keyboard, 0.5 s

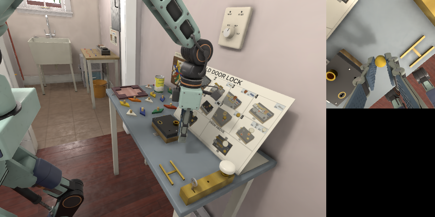R 98 343 476, 0 100 0, -4 0 -100, 21. Base. Camera 429, 4 46 89, 100 -9 0

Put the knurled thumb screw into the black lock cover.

> a32 f4 w69 q38 x21
